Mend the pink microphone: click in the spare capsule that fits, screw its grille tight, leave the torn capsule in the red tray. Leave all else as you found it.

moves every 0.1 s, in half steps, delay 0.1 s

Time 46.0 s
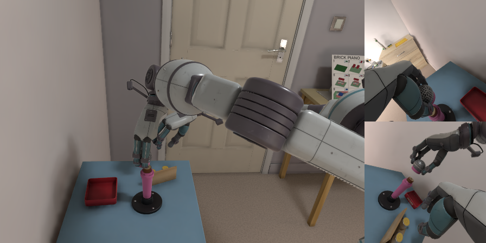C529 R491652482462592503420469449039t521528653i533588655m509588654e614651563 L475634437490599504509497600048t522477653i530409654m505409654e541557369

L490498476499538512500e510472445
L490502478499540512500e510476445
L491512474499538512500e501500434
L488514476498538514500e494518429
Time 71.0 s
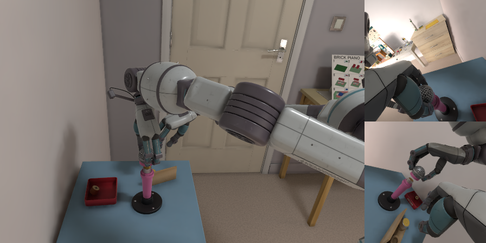C529 R491652482462593502420468449030t521533653i533584654m509584654e613652563 L478639444500600500454500589048t522477653i529409655m506409654e541568389

hold
hold
hold
L500514500
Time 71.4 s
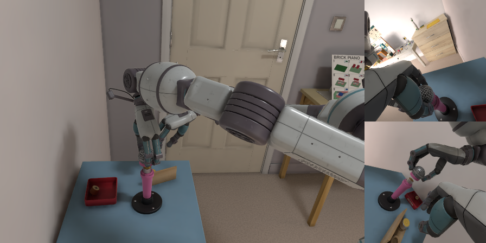C529 R491652482462593502420469449030t521533653i533584654m509584654e613652562 L477639444500600500453500588048t522477653i529409655m506409654e541568390

L500528500e490524493
L500536500e486534490
L498532499e490528491
L498528499e493522494
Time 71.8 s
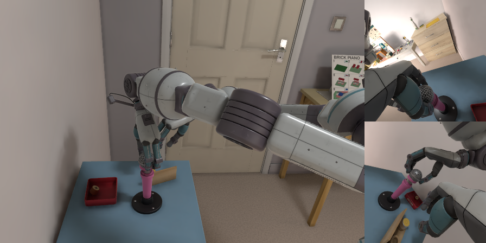C529 R491652482462593502420469449030t521533653i533584654m509584654e613652563 L478644444500600500453500588048t522477653i529409655m506409654e540571389

L500524500500504500500e492522491
L500516500500520500500e491518481
L498508499500544500500e489512466
L497508503500576500500t501486498i501510498m500505499e485512445
